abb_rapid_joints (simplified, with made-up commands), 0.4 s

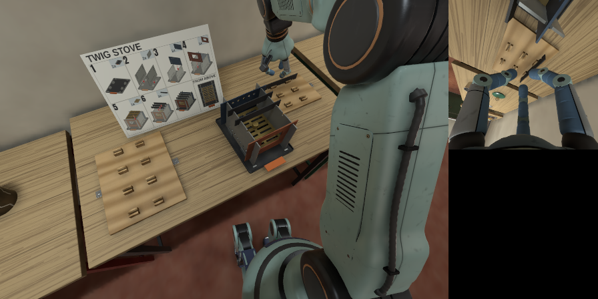R joints -2 26 78 -21 61 -10, 577 -59 163, 12 -30 -94, 93 36 0, 26, tips 0 -21 147, 18 10 146, -18 11 146. Torso joints 197. Camera 41 202 615, 47 -6 -88, -12 -99 0
MoveAbsJ [-1.9,26.1,77.8,-21.1,60.6,-9.6], v10, fine, tool0;
g_MoveTo 25.5;
Set_thumb [0.0,-20.8,146.7];
Set_index [17.7,9.9,146.4];
Set_middle [-18.4,10.8,146.3];
Set_torso [197.2];

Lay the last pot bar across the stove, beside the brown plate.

MoveAbsJ [3.3,43.5,54.7,-19.3,64.3,-15.9], v300, fine, tool0;
g_MoveTo 25.8;
Set_index [17.9,10.0,146.5];
Set_middle [-18.5,10.7,146.2];
